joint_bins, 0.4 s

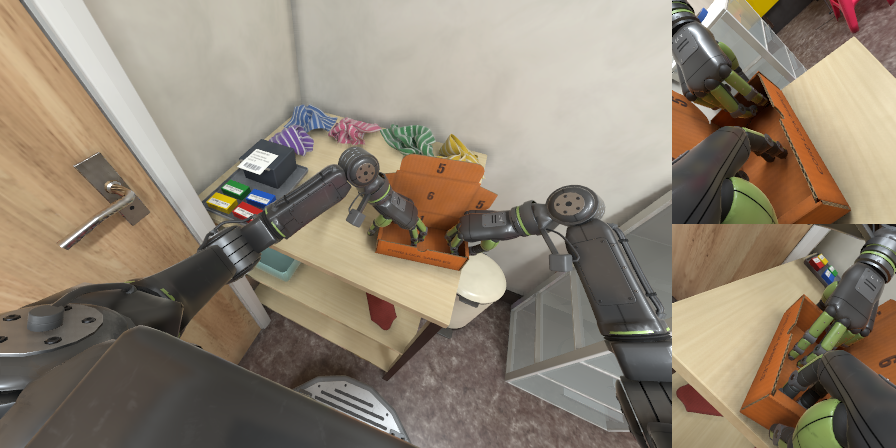R joints 43 29 -33 85 79 -87 -62, 497 -134 825, 7 5 -100, -5 100 5, 3, tips 13 37 123, 22 55 124, 0 56 123, -10 43 57, -22 41 51. L joints 44 17 -42 89 62 -81 -42, 492 23 818, 9 3 -100, -9 100 2, 95, tips 15 8 124, 23 -99 126, 5 -105 125, -10 -40 66, -21 -39 59. Torso joints 372. Base. Camera 93 26 1335, 59 22 -78, 35 -94 0

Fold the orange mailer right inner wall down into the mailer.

128 128 128 128 128 128 128 0 128 129 127 128 127 127 127 127 127 128 128 127 128 128 128 128 128 128 128 128 128 128 222 128 129 128 127 129 129 128 128 128 128 128 128 128 128 128 128 128 128 128
